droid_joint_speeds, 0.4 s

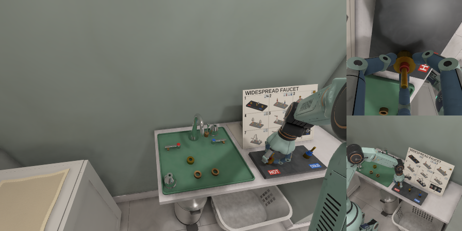R joints 38 20 104 8 49 150, 362 -288 52, 0 0 -100, -98 21 0, 26, tips 0 -21 144, 19 11 144, -18 10 144. Torso joints 235. Base. Camera 58 197 604, 77 -12 -63, -16 -99 0

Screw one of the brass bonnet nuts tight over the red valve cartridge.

[0.00, 0.01, -0.01, 0.00, 0.01, 0.55, 0.90, 0.000, -0.040, 0.036, 0.046, 0.027, 0.064, -0.045, 0.025, 0.067, 0.000, 0.000, 0.000, 0.000]
